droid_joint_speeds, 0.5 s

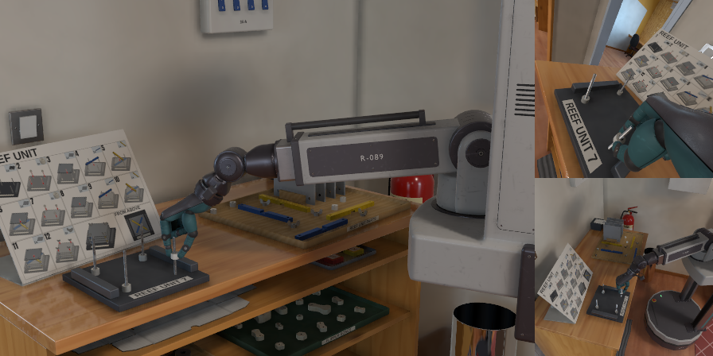R joints -16 83 18 4 -43 7, 633 201 70, 1 15 -99, 98 17 4, 0, tips 16 35 121, 16 62 122, 7 33 70, -8 29 64, -17 31 56. Torso joints 684. Base. Camera -214 1448 627, 43 -86 -25, -90 -45 -1

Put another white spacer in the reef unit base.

[0.00, -0.13, 0.011, 0.01, 0.13, -0.01, 1.00, -0.001, -0.001, 0.003, 0.000, 0.000, 0.000, 0.000, 0.000, 0.000, 0.000, 0.000, 0.000, 0.000, 0.000, 0.000, 0.000, 0.000, 0.000, 0.000]
